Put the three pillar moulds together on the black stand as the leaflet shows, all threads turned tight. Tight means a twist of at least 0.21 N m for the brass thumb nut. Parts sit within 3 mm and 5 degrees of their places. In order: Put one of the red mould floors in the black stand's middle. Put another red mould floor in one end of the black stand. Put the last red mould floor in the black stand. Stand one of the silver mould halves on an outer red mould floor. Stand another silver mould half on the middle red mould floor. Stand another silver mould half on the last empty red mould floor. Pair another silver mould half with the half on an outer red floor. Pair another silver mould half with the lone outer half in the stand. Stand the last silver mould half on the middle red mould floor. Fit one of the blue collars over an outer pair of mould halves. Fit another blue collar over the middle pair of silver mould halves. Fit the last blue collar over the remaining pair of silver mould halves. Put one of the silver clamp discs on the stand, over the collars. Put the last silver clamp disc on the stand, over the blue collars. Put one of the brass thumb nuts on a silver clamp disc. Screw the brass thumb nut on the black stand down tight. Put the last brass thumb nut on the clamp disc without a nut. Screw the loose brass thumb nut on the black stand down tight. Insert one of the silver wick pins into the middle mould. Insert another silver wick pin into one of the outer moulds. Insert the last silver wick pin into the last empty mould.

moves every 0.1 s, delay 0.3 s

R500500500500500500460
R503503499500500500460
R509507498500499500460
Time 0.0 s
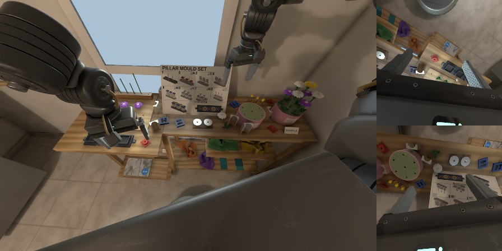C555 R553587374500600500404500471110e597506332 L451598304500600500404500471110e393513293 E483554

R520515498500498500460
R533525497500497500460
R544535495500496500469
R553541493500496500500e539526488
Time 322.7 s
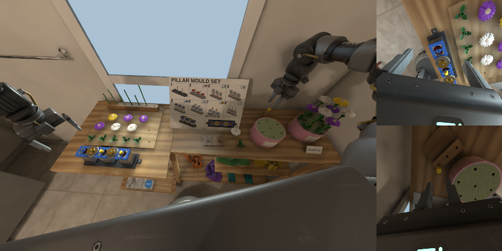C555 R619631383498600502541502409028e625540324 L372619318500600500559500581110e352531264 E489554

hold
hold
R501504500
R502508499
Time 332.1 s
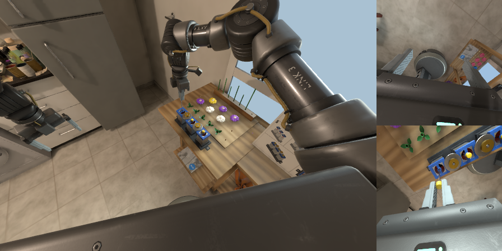C555 R491618380500600500538501407012e537531341 L372620319500600500559500581110e353531264 E489554

R500506500
R500505500
hold
hold
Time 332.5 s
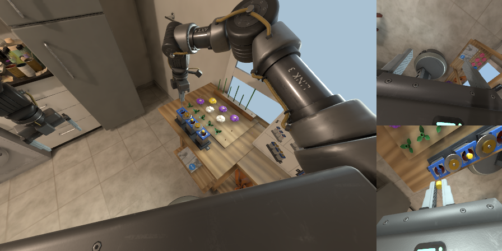C555 R491620380500600501538501407012e537532341 L372620319500600500559500581110e352531264 E489554

hold
R500505499
R500511499
R500516500
R501518501
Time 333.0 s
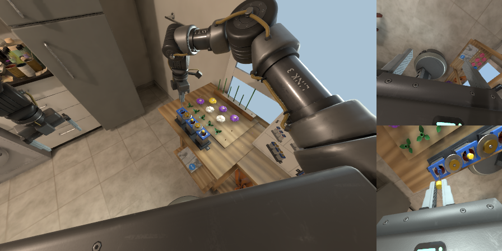C555 R491621380500600501538501407012e537533341 L372620319500600500559500581110e352531264 E489554

R501520500
R500520500
R500520499
R500519500
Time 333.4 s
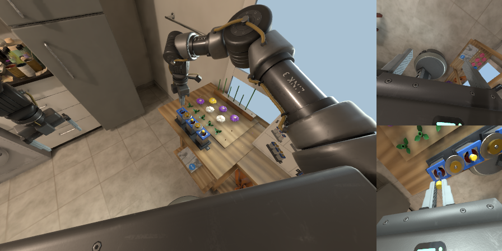C555 R491629380500600501538501407012e537539342 L372620319500600500559500581110e352531264 E489554

R500517500
R500514500501500501500
R500510499
R500505499
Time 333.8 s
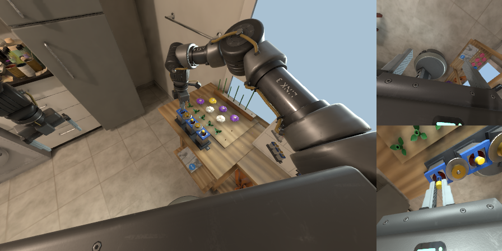C555 R491636380500600501537501407012e536543343 L372620319500600500559500581110e352531264 E489554

R500502500
hold
hold
R500500500500500500510
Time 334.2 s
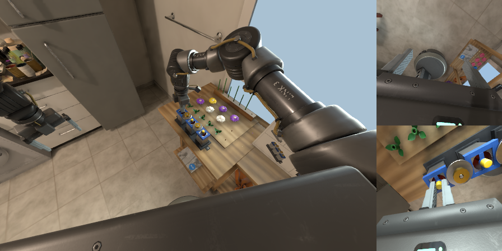C555 R491641380499600501537502407012e537546343 L372620319500600500559500581110e352531264 E489554

hold
hold
hold
hold
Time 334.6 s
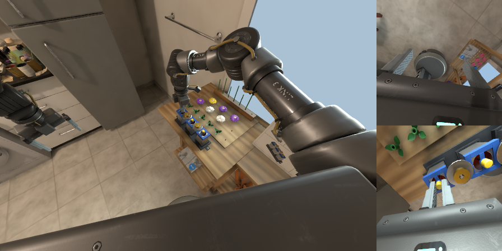C555 R491641380499600501537502407019e536547343 L372620319500600500559500581110e352531264 E489554

hold
R501492500
R501483499500500500538
R503469496e506473498
R508459492
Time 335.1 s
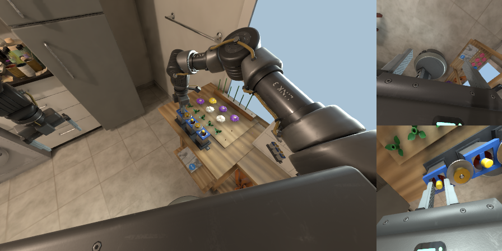C555 R491640380499600501537502407022e537546343 L372620319500600500559500581110e352531264 E489554

R517452484499500499500
R524452476
R525458475
R521468479499500500500
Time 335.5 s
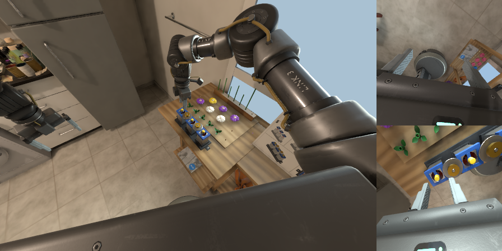C555 R495624376500600501537501407056e544532343 L372620319500600500559500581110e353531264 E489554

R513482487
R505493494
hold
hold
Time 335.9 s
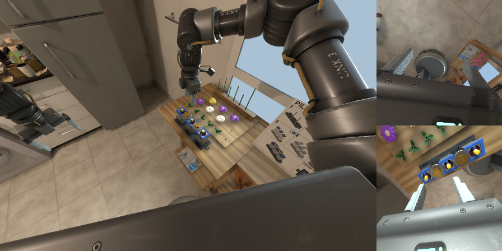C555 R503610368499600501537501407060e555522342 L371619319500600500559500581110e352531264 E489554

hold
hold
hold
hold
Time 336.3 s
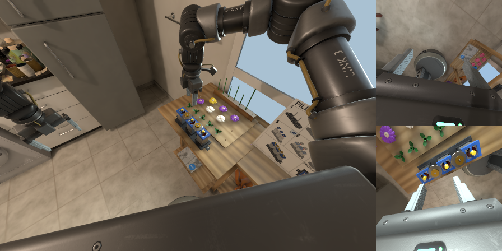C555 R504609367500600500537500407060e557521341 L372620318500600500559500581110e353531264 E489554

hold
hold
hold
hold
hold
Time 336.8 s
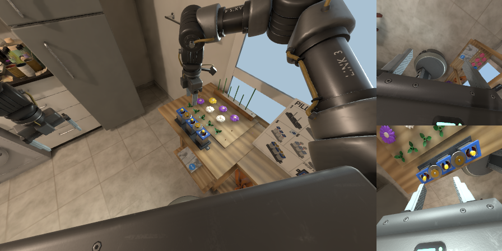C555 R504609367500600500537500407060e557521341 L372620319500600500559500581110e353531264 E489554

hold
hold
hold
hold
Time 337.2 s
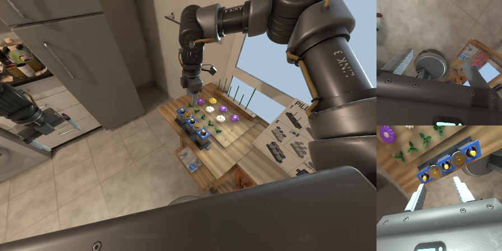C555 R504609367500600500537500407060e557521341 L372619319500600500559500581110e352531264 E489554

hold
hold
hold
hold
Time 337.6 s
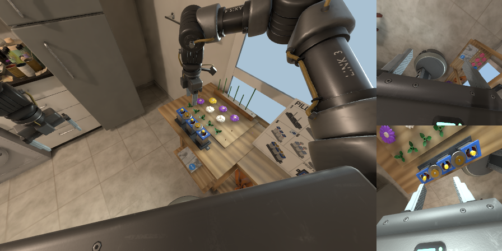C555 R504609367500600500537500407060e557521341 L372620319500600500559500581110e353531264 E489554

done
